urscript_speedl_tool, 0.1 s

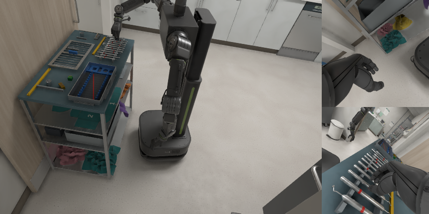R -231 905 1576, -2 99 -12, -13 -12 -98, 12, tips 13 27 105, 20 51 105, 5 52 105, -8 34 56, -17 33 50. L 122 1272 859, 25 97 3, 96 -26 13, 30, tips 13 -18 105, 18 -61 105, 3 -60 105, -10 -61 102, -23 -62 92. Base. Camera 1807, 8 72 69, 99 -11 0

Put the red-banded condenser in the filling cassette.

speedl(in_tool([-0.008, 0.001, 0.067, 0.00, 0.00, 0.00]), a=5) # right
rq_move(217) # right
set_thumb([0.000, 0.000, 0.000]) # right
set_index([0.000, 0.000, 0.000]) # right
set_middle([0.000, 0.000, 0.000]) # right
set_ring([0.000, 0.000, 0.000]) # right
set_little([0.000, 0.000, 0.000]) # right
speedl(in_tool([0.000, 0.000, 0.000, 0.00, 0.00, 0.00]), a=5) # left
rq_move(161) # left
set_thumb([0.000, 0.000, 0.000]) # left
set_index([0.000, 0.000, 0.000]) # left
set_middle([0.000, 0.000, 0.000]) # left
set_ring([0.000, 0.000, 0.000]) # left
set_little([0.000, 0.000, 0.000]) # left
set_base([0.000, 0.000, 0.00])
